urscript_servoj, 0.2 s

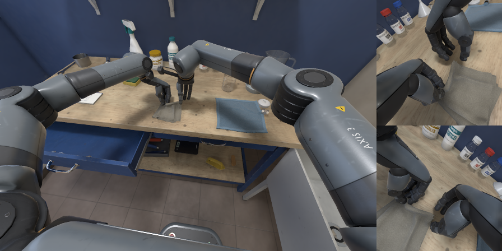R joints 94 18 -83 47 -97 66 -128, 650 117 206, -21 7 -98, 98 1 -21, 27, tips 17 25 123, 25 68 125, 6 69 125, -15 69 121. L joints 68 61 -65 82 102 -62 0, 649 206 177, -31 -10 -95, -79 58 20, 0, tips 17 -43 122, 24 -58 125, 6 -57 124, -13 -52 121. Torso joints 622. Camera 127 12 626, 65 9 -76, 14 -99 0
servoj([1.6424, 0.3112, -1.4411, 0.8244, -1.6973, 1.1569, -2.2284]) # right
rq_move(183) # right
set_thumb([0.017, 0.025, 0.123]) # right
set_index([0.025, 0.068, 0.125]) # right
set_middle([0.006, 0.069, 0.125]) # right
set_ring([-0.015, 0.069, 0.121]) # right
servoj([1.1801, 1.0651, -1.1296, 1.4325, 1.7726, -1.0804, 0.0086]) # left
rq_move(255) # left
set_thumb([0.017, -0.043, 0.122]) # left
set_index([0.024, -0.058, 0.125]) # left
set_middle([0.006, -0.057, 0.124]) # left
set_ring([-0.013, -0.052, 0.121]) # left
set_torso([0.622])

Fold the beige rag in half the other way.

servoj([1.6388, 0.4828, -1.4355, 1.0367, -1.7056, 1.1322, -2.2087]) # right
rq_move(174) # right
set_thumb([0.017, 0.023, 0.124]) # right
set_index([0.025, 0.070, 0.125]) # right
set_middle([0.006, 0.070, 0.125]) # right
set_ring([-0.015, 0.071, 0.121]) # right
servoj([1.1803, 1.0656, -1.1297, 1.4338, 1.7720, -1.0803, 0.0093]) # left
set_thumb([0.018, -0.050, 0.119]) # left
set_index([0.023, -0.051, 0.122]) # left
set_middle([0.006, -0.055, 0.123]) # left
